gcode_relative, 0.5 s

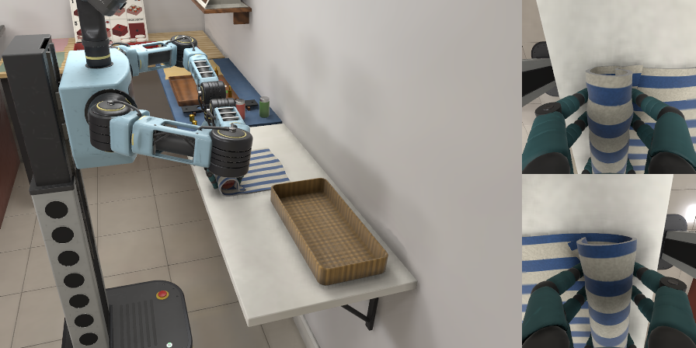R 359 -71 22, 0 0 -100, -100 1 0, 49, tips 19 -33 131, 19 32 131, -19 33 131, -19 -32 131. L 359 75 23, 0 0 -100, 100 0 0, 42, tips 19 31 131, 19 -28 131, -19 -30 131, -19 32 131. Base. Camera 131 -1238 730, 24 83 -50, 96 -27 1

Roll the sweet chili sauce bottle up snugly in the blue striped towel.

T1 G91 G1 X-0.4 Y8.1 Z48.1 A0.0 B-2.3 C0.0 S72.0
T1 M100 (thumb) 0.0 -4.2 0.4
T1 M100 (index) 0.0 5.8 0.3
T1 M100 (middle) 0.0 5.7 0.5
T1 M100 (ring) 0.0 -6.7 0.3
T2 G91 G1 X2.7 Y0.8 Z4.9 A-6.3 B0.1 C0.0 S85.0
T2 M100 (thumb) 0.6 11.3 0.3
T2 M100 (index) 0.0 -12.9 -0.4
T2 M100 (middle) 0.0 -13.3 -0.2
T2 M100 (ring) 0.0 13.2 0.0
